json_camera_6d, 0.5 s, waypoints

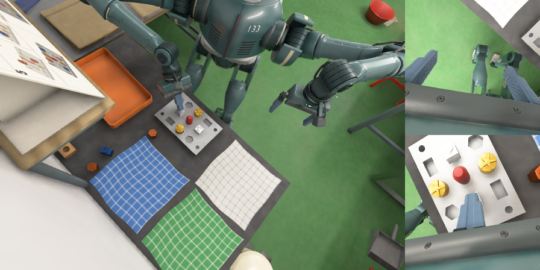R -87 -110 810, 13 72 68, -83 45 -32, 0. L 285 -65 684, -16 35 92, -93 -36 -2, 110. Base. Camera 800, 16 -35 -92
{"right": {"position": [-0.087, -0.110, 0.810], "rotation": [0.537, 0.530, -0.656, -0.834, 0.450, -0.319], "gripper": 0.000}, "left": {"position": [0.285, -0.065, 0.684], "rotation": [-0.325, 0.863, -0.386, -0.932, -0.362, -0.023], "gripper": 0.110}, "base": [0.000, 0.000, 0.000]}

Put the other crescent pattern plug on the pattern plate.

{"right": {"position": [-0.090, -0.102, 0.830], "rotation": [0.537, 0.531, -0.655, -0.834, 0.449, -0.320], "gripper": 0.000}, "left": {"position": [0.285, -0.065, 0.684], "rotation": [-0.326, 0.863, -0.386, -0.932, -0.362, -0.023], "gripper": 0.110}, "base": [0.000, 0.000, 0.000]}
